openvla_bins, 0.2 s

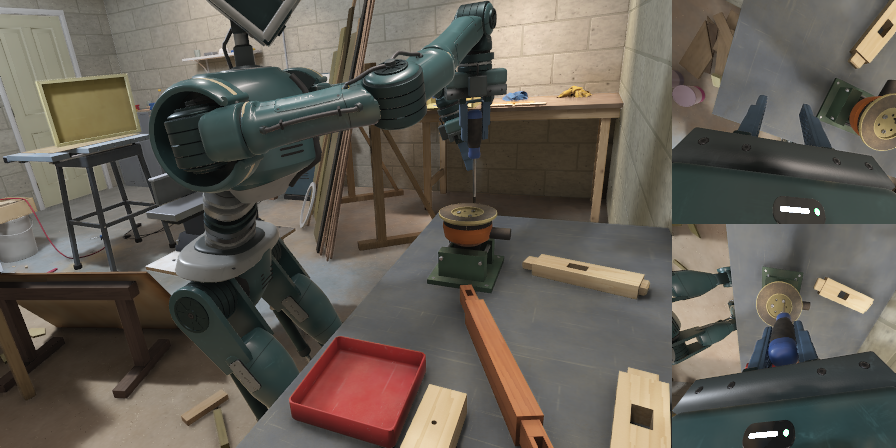R 280 -182 888, 10 93 35, 99 -5 -16, 28. L 339 -155 1107, 39 89 23, -31 36 -88, 46. Base. Camera 1227, -10 -93 -34

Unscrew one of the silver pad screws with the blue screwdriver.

127 136 130 128 128 128 1 128 128 128 128 128 128 108 128 128 128
